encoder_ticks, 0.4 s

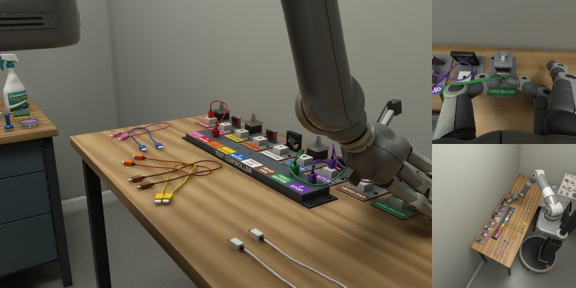R joints 55 71 14 96 -36 -34 98, 636 -377 47, 74 -9 -67, -12 -99 1, 4, tips 0 -16 158, 30 95 176, 0 11 161, -30 95 176. Torso joints 968. Base. Camera -84 -749 378, 57 76 -31, 80 -60 -1
2672,2853,2203,3142,1634,1662,3168,4,0,-16,158,30,95,176,0,11,161,-30,95,176,968,0,0,2048

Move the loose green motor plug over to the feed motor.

2652,2857,2202,3108,1597,1740,3184,0,0,10,139,30,95,176,0,-28,126,-30,96,175,967,0,0,2048
